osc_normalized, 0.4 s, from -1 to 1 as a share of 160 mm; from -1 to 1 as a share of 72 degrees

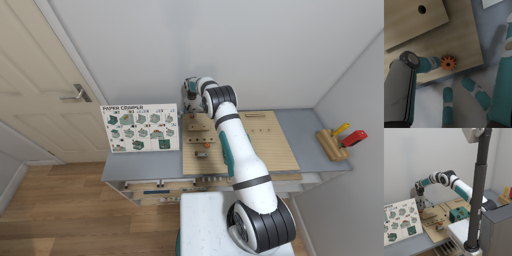R 763 148 75, 7 -2 -100, 97 24 7, 48, tips 0 -32 146, 113 -37 129, 19 26 146, -19 26 146, -110 -35 132. Base. Camera 18 185 905, 59 -3 -81, -5 -100 0

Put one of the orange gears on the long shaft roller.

[0.023, -0.001, -0.268, 0.000, 0.000, 0.000, 0.39, 0.000, 0.000, 0.000, 0.000, 0.000, 0.000, 0.000, 0.000, 0.000, 0.000, 0.000, 0.000, 0.000, 0.000, 0.000, 0.000, 0.000, 0.000]
